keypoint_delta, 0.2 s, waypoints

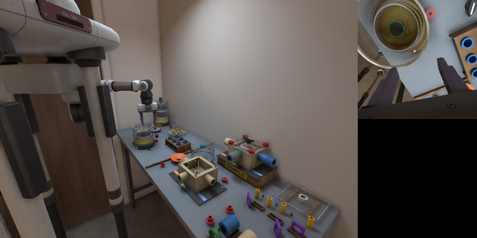R -190 318 931, 0 100 1, 94 0 33, 63. Base. Camera 491, -1 31 95, 100 2 0

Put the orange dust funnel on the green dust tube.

R542519464472499480529499515 B500500500
